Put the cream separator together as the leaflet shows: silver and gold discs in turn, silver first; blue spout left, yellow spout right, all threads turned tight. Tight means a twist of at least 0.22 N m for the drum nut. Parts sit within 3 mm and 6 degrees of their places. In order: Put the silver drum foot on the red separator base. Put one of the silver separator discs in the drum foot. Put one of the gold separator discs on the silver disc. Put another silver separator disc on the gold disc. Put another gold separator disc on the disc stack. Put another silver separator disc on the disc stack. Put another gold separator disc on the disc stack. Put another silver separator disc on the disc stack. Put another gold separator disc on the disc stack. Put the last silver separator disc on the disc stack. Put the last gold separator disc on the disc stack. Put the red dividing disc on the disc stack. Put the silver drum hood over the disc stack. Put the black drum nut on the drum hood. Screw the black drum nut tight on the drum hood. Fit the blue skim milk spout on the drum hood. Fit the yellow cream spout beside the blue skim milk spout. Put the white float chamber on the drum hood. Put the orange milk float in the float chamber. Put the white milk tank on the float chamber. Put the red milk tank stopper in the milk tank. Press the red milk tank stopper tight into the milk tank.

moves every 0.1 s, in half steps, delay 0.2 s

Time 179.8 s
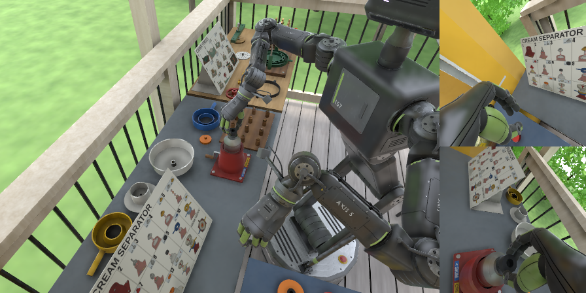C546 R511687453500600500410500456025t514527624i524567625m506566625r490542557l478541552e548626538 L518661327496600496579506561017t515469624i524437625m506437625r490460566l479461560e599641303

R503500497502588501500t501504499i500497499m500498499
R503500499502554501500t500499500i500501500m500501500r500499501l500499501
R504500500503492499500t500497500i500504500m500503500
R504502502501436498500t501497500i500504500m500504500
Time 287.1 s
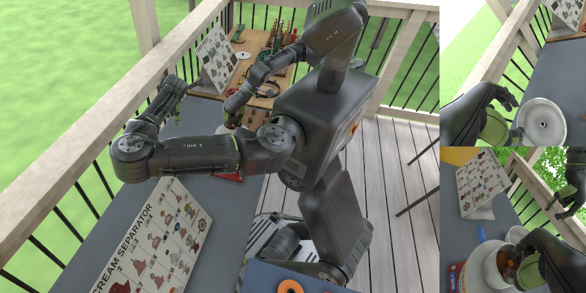C546 R511680453495600493410492456007t514531624i515564625m507543568r490541560l479539556e589636521 L454664445500600500554500416036t515479624i524427625m506428626r490460566l479461560e451613349

R505446513500502500500t501492500i500507500m499500502r500500502 L495536502500482500500
R508462532500506500500m499500502l500500502 L489572506502464501500
R513488565501512498500t500497500m500500502r500499501 L485592509501448503500
R517510595501518498500m500500502r500499501 L484598511502436505500
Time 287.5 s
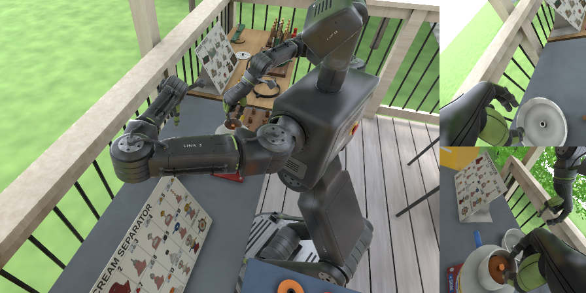C546 R511671454495600493410492457015t515526624i515568625m507543571r490541564l478539558e590631522 L453667446500600500558500419036t515479624i524427625m506428626r490460566l479461560e451614351

R518528611501522498500m500500502 L484596511502430505500e497548575
R519536614503524499500 L485592509503430503500e503550580
R520544612503528497500 L484594511502430505500e511560584
R518548611503530497500 L483598508500434504500e518564582
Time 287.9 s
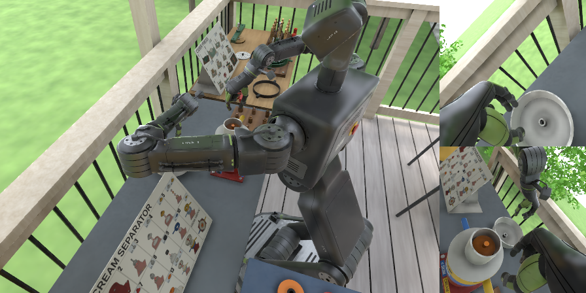C546 R514672473495600494405493468019t515523624i515571625m506543573r490540566l478539559e604630523 L449688448498600501588502452036t515479624i524427625m506428626r490460566l479461560e450624363

R516548610503532497500 L483586508501448503500
R517552608502534496500 L487570505501464503500
R516552606502532496500 L493538501501480503500
R517552604503530499500
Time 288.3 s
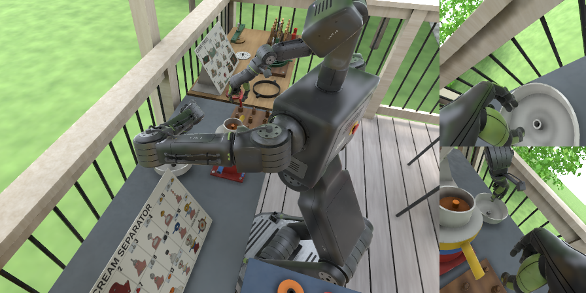C546 R518682498496600497401496490019t515523624i515571625m506543574r490540566l478539559e617631522 L445709450496600500600504497036t515479624i524427625m506428626r490460566l479461560e453637379

R517552604503530499500e508506497 L501498498500500500500
R516554606503530497500
R514554605503526497500
R514554601501522498500
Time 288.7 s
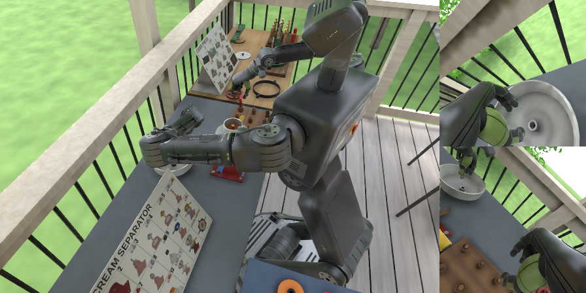C546 R522695521498600498401498513019t515523624i515571625m506543574r490540566l478539559e622633520 L444714450494600500600506506036t515479624i524427625m506428626r490460566l479461560e454641382

R512544582501516498500
R509532559503510499500
R504514530
R503502508
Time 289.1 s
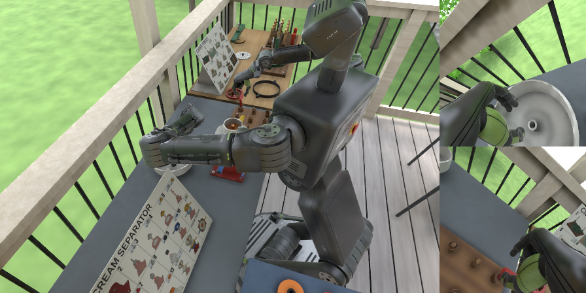C546 R526706543500600499404500529019t515523624i515571625m506543574r490540566l478539559e620637520 L444714451495600500600505505036t515479624i524427625m506428626r490460566l479461560e454641382

R500498496500500500500
R500498496
hold
hold
hold
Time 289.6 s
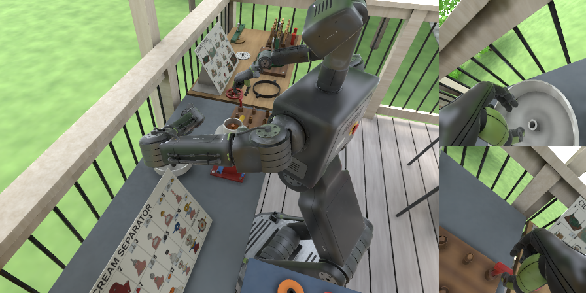C546 R527709547500600500405500531019t515523624i515571625m506543574r490540566l478539559e619638520 L445714450495600500600505505036t515479624i524427625m506428626r490460566l479461560e454641382

R498496495 L499498497
hold
R498496495
R499496497 L500498496
hold
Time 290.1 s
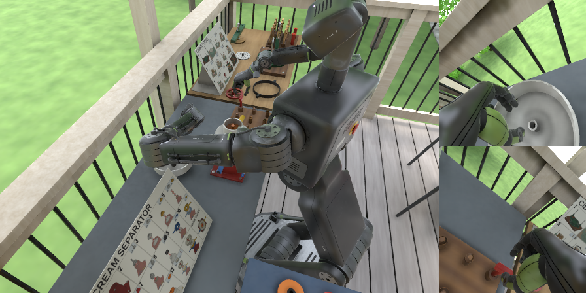C546 R526709547500600500405500531019t515523624i515571625m506543574r490540566l478539559e619638520 L444714450495600500600505505036t515479624i524427625m506428626r490460566l479461560e454641382

hold
L501512498
L502530501
L504546502
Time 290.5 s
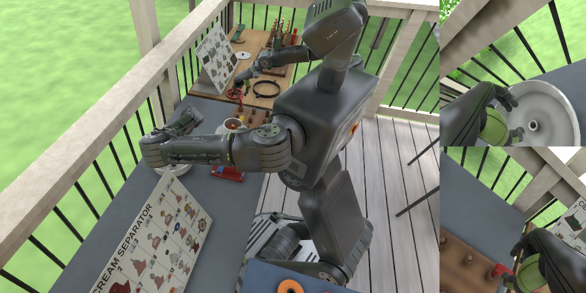C546 R526708547500600500405500531019t515523624i515571625m506543574r490540566l478539559e619638520 L444714450495600500600505505036t515479624i524427625m506428626r490460566l479461560e454641382

L503554499e513528515
L501558498e514528513
L501556498e514528513
L502542496e511522509
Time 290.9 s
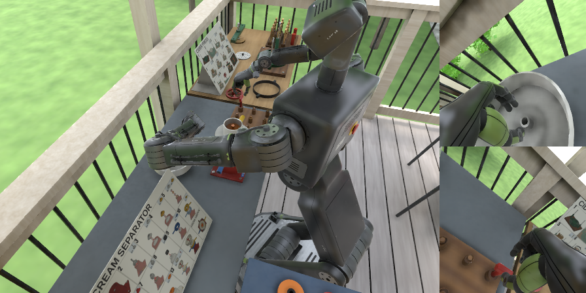C546 R526708547500600500405500531019t515523624i515571625m506543574r490540566l478539559e619638520 L445725451495600499600505505036t515479624i524427625m506428626r490460566l479461560e456646384

L501524498
hold
L499500497
hold
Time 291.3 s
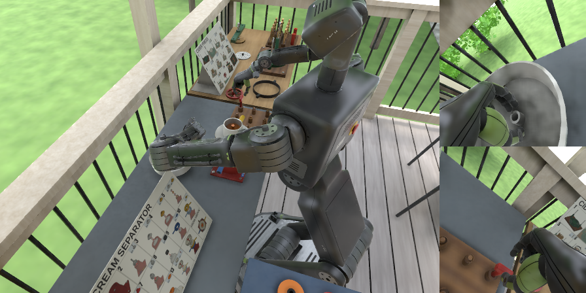C546 R526709547500600500405500531019t515523624i515571625m506543574r490540566l478539559e619638520 L445733451495600499600505505036t515479624i524427625m506428626r490460566l479461560e459650386

hold
Lt500495500i500504500m500506499
hold
Li500504500m500505500
Lt500496500i500504500m500504500
Lt500497500i500504500m500504500
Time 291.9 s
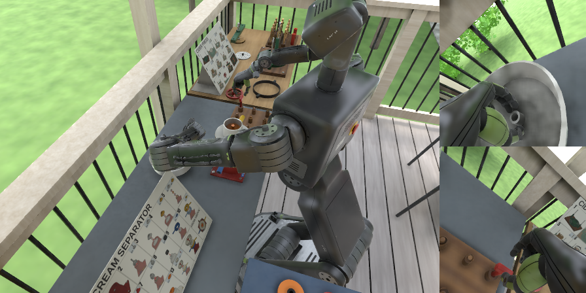C546 R526709547500600500405500531019t515523624i515571625m506543574r490540566l478539559e619638520 L445733451495600499600505505030t515476624i524430625m506432625r490460566l479461560e459650386

Lt500497500i500504500m500505500
Lt500496500i500504500m500504500
Lt500496500i500504500m500504500
Lt500499500i500504500m500499500
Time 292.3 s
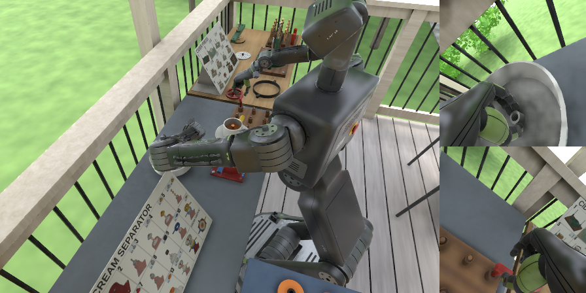C546 R526709547500600500405500531019t515523624i515571625m506543574r490540566l478539559e619638520 L445733451495600499600505505021t515472624i524435625m506437625r490460566l479461560e459650386

Li500499500m500501500
Lt501489497i499504499m500506498r500500498l500500499
Lt502480494i498508497m500510496r500500497l500500497
Lt501484496i499507498m500508497
Lt501483494i499508497m500509496r500500497l501500497
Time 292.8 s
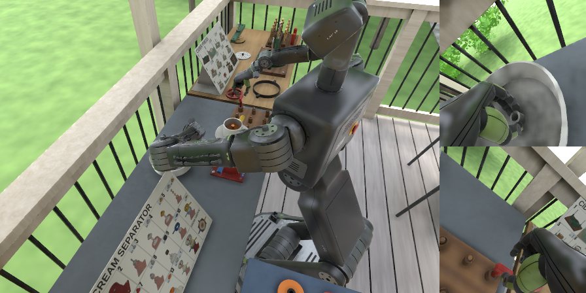C546 R526709547500600500405500531019t515523624i515571625m506543574r490540566l478539559e619638520 L445733451495600499600505505017t515470624i524438625m506439625r490460565l479461559e459650386

Lt501482494r500500497l501499497
hold
Lr500500497l500500498
L502480496500502500500r500500497l500500498
L502446496500508500500
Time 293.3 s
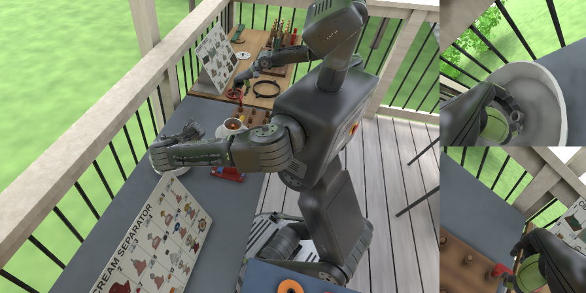C546 R526709547500600500405500531019t515523624i515571625m506543574r490540566l478539559e619638520 L445733451495600499600505505015t516468624i524438625m507439625r490460561l479460555e459650386

L502410495502522501500t501481493i498509497m499510495r500499498l500499498
L507382490503536499500t502478492i498510497m499511495e466426450
L514372482501546498500t502476490i498511496m499513494r500499499e468418435
L522372479500554500500t502475490i498512496r499499499l500499499e475422423
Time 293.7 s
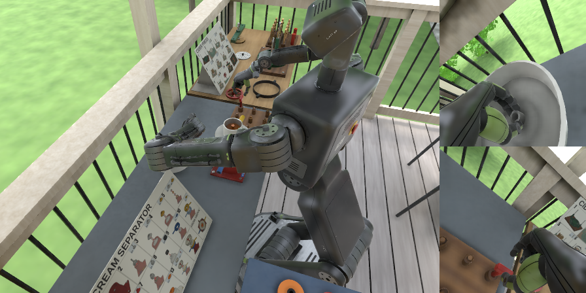C546 R526709547500600500405500531019t515523624i515571625m506543574r490540566l478539559e619638520 L445723451495600500600505497015t516468624i524438625m507439625r490460558l479460553e456645382

L531378474500560500500e484422418
L538382473500564500500r499499499
L548388471500566500500
L557396471501568498500
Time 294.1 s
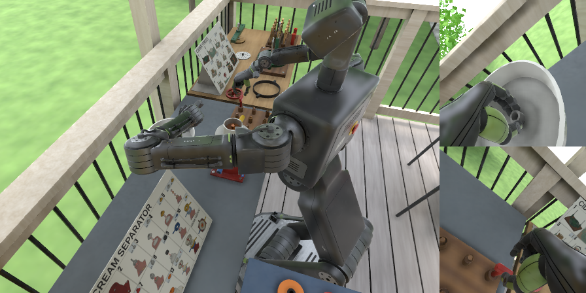C546 R526708547500600500405500531019t515523624i515571625m506543574r490540566l478539559e619638520 L449697447495600503591506460014t516467624i524438625m506439625r490459557l478459551e450628366

L566404475501568498500r500498499
L575410479500566500500e515458447
L586420488500566500500e511460466
L598432500501568498500e507464490
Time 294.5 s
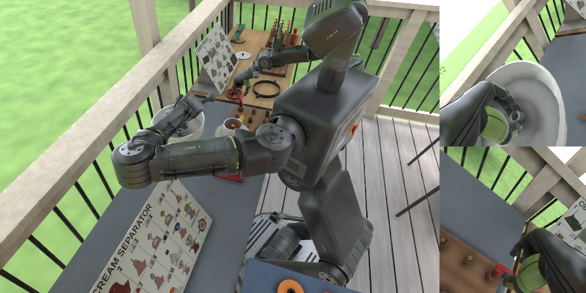C546 R526708547500600500405500531019t515523624i515571625m506543574r490540566l478539559e619638520 L462674441497600505560506420014t516467624i524438625m506439625r490458556l478459551e451617347

L608446518501566498500
L613464537499562497500
L611486556499558497500
L598506570501550498500
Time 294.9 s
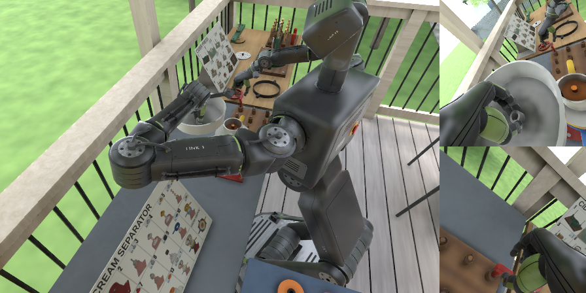C546 R526708547500600500405500531019t515523624i515571625m506543574r490540566l478539559e619638520 L482660441499600506515506401014t516467624i524438625m506439625r490457556l478459551e453609345

L577522567501538498500e497502606
L550532551501526498500e502510580
L526528529500514500500
L509512510
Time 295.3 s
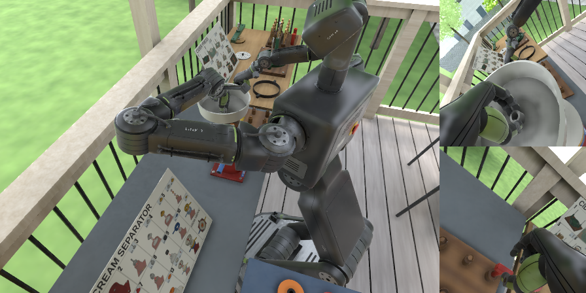C546 R526709547500600500405500531019t515523624i515571625m506543574r490540566l478539559e619638520 L503661454501600505478505403014t516467624i524438625m506439625r490457556l478459551e451607367

L502500501503500499500
hold
hold
L510496478
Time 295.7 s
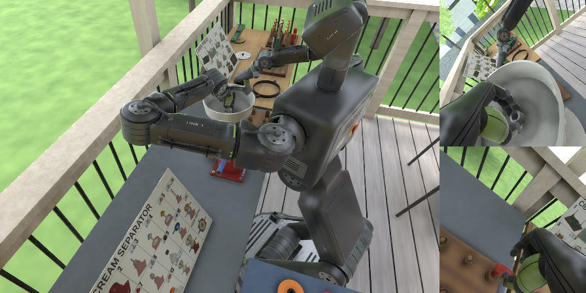C546 R526709547500600500405500531019t515523624i515571625m506543574r490540566l478539559e619638520 L506665459501600505471506404014t516467624i524438625m506439625r490457556l478459551e451608373

L520496461
L521498463
L514502473
L507510485
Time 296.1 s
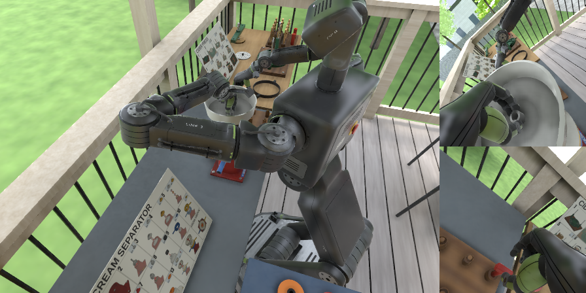C546 R526709547500600500405500531019t515523624i515571625m506543574r490540566l478539559e619638520 L508665455502600506472506404014t516467624i524438625m506439625r490457556l478459551e451609371

L502514495
L501510498
hold
hold
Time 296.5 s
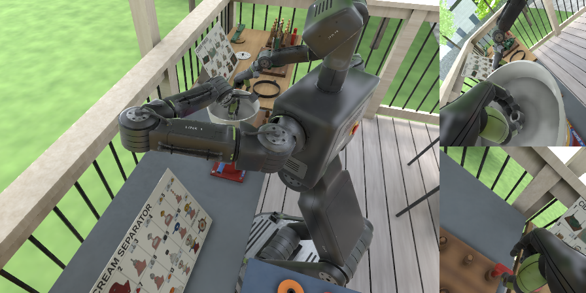C546 R526709547500600500405500531019t515523624i515571625m506543574r490540566l478539559e619638520 L510667452502600506472506404014t516467624i524438625m506439625r490457556l478459551e451611370

hold
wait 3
L501500498
L501504498
L502508496
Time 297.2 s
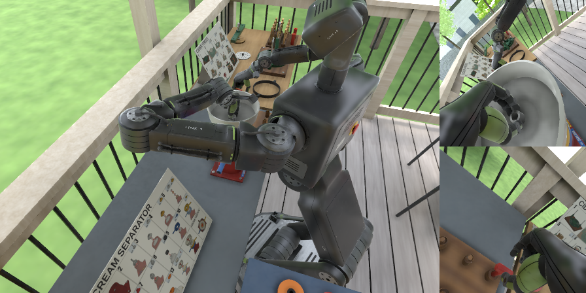C546 R526709547500600500405500531019t515523624i515571625m506543574r490540566l478539559e619638520 L510668452502600506472506404014t516467624i524438625m506439625r490457556l478459551e451611370

L500508496
L500508496
L499504497
L501502498
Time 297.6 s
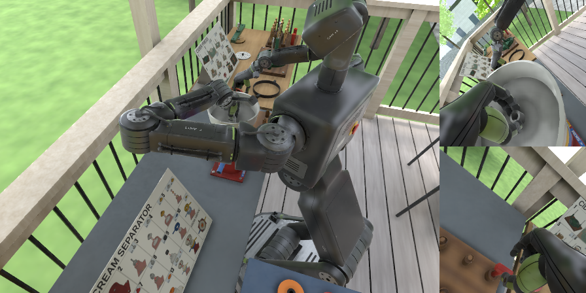C546 R526709547500600500405500531019t515523624i515571625m506543574r490540566l478539559e619638520 L510670452502600506472506404014t516467624i524438625m506439625r490457556l478459551e450613370

L502502496
L502502496
L502502496t501476491i497513495m499514493
L501502498
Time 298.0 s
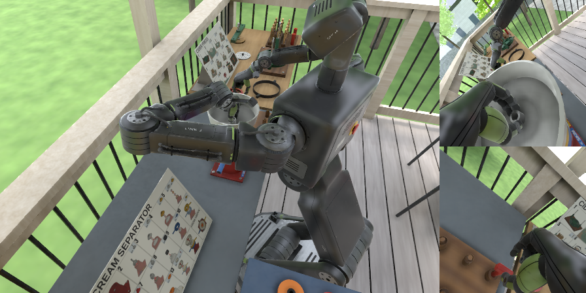C546 R526709547500600500405500531019t515523624i515571625m506543574r490540566l478539559e619638520 L510672452502600506472506404014t516467624i524438625m506439625r490457556l478459551e450614371

hold
L499496497
hold
hold
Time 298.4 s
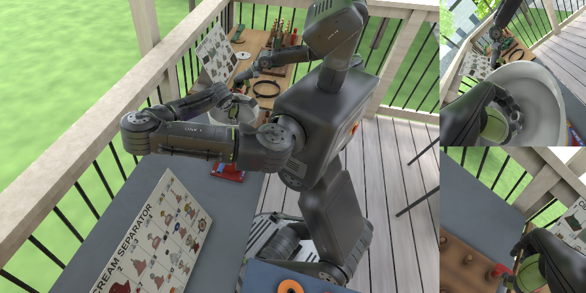C546 R526708547500600500405500531019t515523624i515571625m506543574r490540566l478539559e619638520 L510672452502600506472506404014t515468624i523438625m505439625r490457556l478459551e450614371

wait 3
L502498496t501486496i499507498m501507497
Lt500499500i500501500m500501500
Lt500502500i500498500m500498500
Lt500503500i500496500m499496500
Lt500508500i500492500m500491500r500501502l500501502
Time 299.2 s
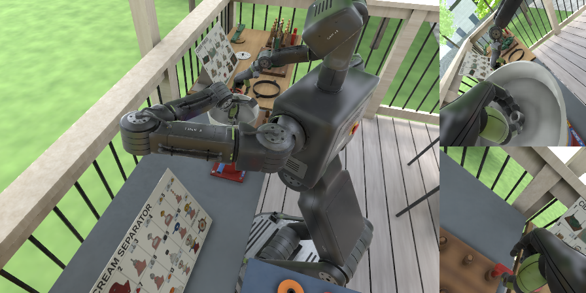C546 R526709547500600500405500531019t515523624i515571625m506543574r490540566l478539559e619638520 L510672452502600506472506404016t515469624i524437625m505439625r490457556l478459551e450614371

Lt500508500i500490500m501491500r500503503l500501503
Lt500506500i500496500m501494500r500504505
Lt500502500m501498500r500501506l501501505
L499486497r500500505
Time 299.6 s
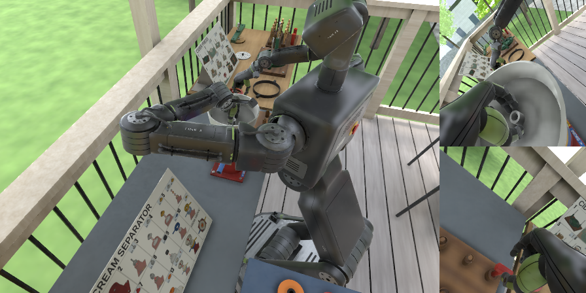C546 R526709547500600500405500531019t515523624i515571625m506543574r490540566l478539559e619638520 L510672452502600506472506404033t515477624i524428625m505430625r490459558l478460553e450614371

L499456497r500500503l500500503
L501428498r500500502l500500502
L501410498r500500502
L494414499497498501500
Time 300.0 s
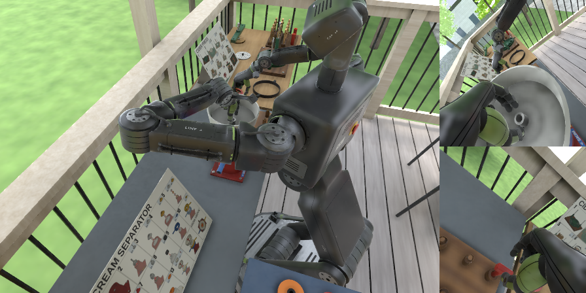C546 R526709547500600500405500531019t515523624i515571625m506543574r490540566l478539559e619638520 L510666452502600506472506404034t515478624i523430625m506429625r490460564l478460557e450612370

L481434503497494501500l500500501
L455456508500486500500e505480480
L418476512500474500500e501492468
L393492505497464501500l501501501e498504460
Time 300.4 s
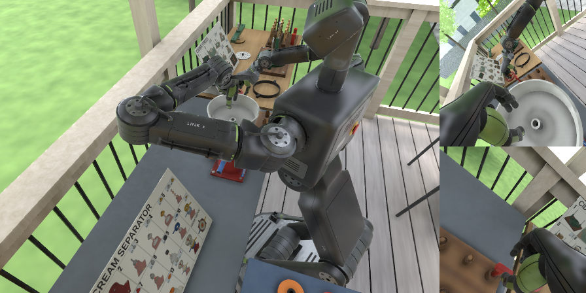C546 R526708547500600500405500531019t515523624i515571625m506543574r490540566l478539559e619638520 L507650453501600505475505403034t515478624i523430625m506429625r490460566l478460559e452602368

L383508492497458501500e499512453
L383520476497452501500
L389526459497448501500
L398530444497448501500
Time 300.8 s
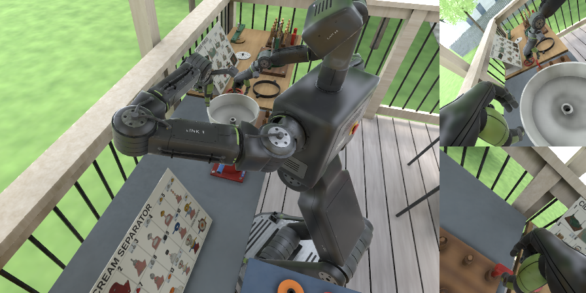C546 R526709547500600500405500531019t515523624i515571625m506543574r490540566l478539559e619638520 L484650453500600503502503400034t515478624i523430625m506429625r490460566l479461560e452602359

L407534428497450501500
L419538416498454499500e517524422
L432538406498458499500
L448530411497466501500
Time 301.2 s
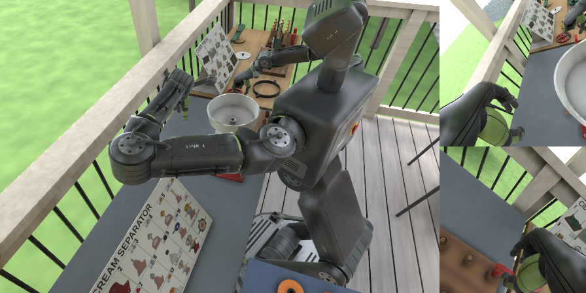C546 R526708547500600500405500531019t515523624i515571625m506543574r490540566l478539559e619638520 L462657440499600501540501408034t515478624i523430625m506429625r490460566l479461560e453608344

L466524424497476501500
L482514448498486499500
L494506475
hold
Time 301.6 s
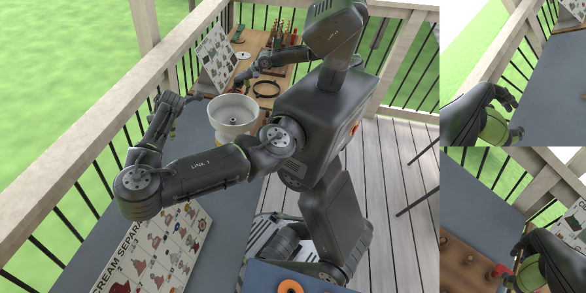C546 R526708547500600500405500531019t515523624i515571625m506543574r490540566l478539559e619638520 L452664422500600500560500420034t515478624i523430625m506429625r490460566l479461560e459614327

hold
hold
hold
hold
